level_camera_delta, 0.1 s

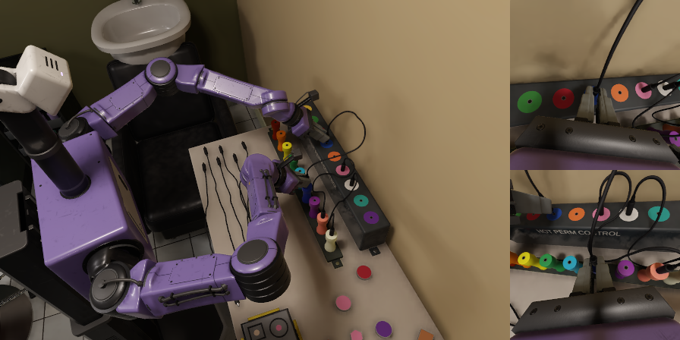R 56 887 681, 60 71 37, 52 0 -85, 11. L 131 864 836, 70 71 1, 3 -1 -100, 11. Base. Camera 1006, -8 77 64, 99 10 0

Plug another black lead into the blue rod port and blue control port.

R502520501498500503490 L503521502499500503490 B500500500
